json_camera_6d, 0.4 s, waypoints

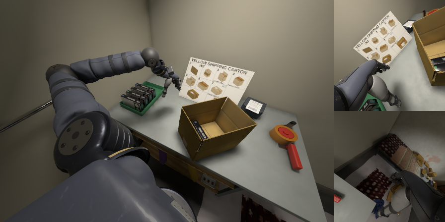R 660 215 247, -14 61 78, 90 40 -16, 90, tips 15 -6 124, 21 99 125, 4 99 125, -13 99 122, -28 100 105. L 27 -108 611, 1 72 69, -77 45 -45, 95, tips 15 8 124, 21 -100 126, 3 -102 125, -13 -103 122, -28 -101 104. Base. Head 48 48. Camera 1388, 0 -67 -74
{"right": {"position": [0.660, 0.215, 0.247], "rotation": [0.412, -0.679, 0.608, 0.901, 0.404, -0.159], "gripper": 0.090, "thumb": [0.015, -0.006, 0.124], "index": [0.021, 0.099, 0.125], "middle": [0.004, 0.099, 0.125], "ring": [-0.013, 0.099, 0.122], "little": [-0.028, 0.100, 0.105]}, "left": {"position": [0.027, -0.108, 0.611], "rotation": [0.635, 0.525, -0.566, -0.772, 0.446, -0.453], "gripper": 0.095, "thumb": [0.015, 0.008, 0.124], "index": [0.021, -0.100, 0.126], "middle": [0.003, -0.102, 0.125], "ring": [-0.013, -0.103, 0.122], "little": [-0.028, -0.101, 0.104]}, "base": [0.000, 0.000, 0.000], "head": [0.839, 0.836]}

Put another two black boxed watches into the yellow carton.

{"right": {"position": [0.660, 0.216, 0.247], "rotation": [0.412, -0.679, 0.608, 0.901, 0.404, -0.159], "gripper": 0.090, "thumb": [0.015, -0.005, 0.124], "index": [0.021, 0.099, 0.125], "middle": [0.004, 0.099, 0.125], "ring": [-0.012, 0.100, 0.122], "little": [-0.028, 0.100, 0.105]}, "left": {"position": [-0.074, -0.149, 0.712], "rotation": [0.729, 0.464, -0.503, -0.684, 0.522, -0.509], "gripper": 0.095, "thumb": [0.015, 0.008, 0.125], "index": [0.021, -0.103, 0.125], "middle": [0.004, -0.102, 0.125], "ring": [-0.012, -0.102, 0.122], "little": [-0.028, -0.102, 0.104]}, "base": [0.000, 0.000, 0.000], "head": [0.838, 0.836]}
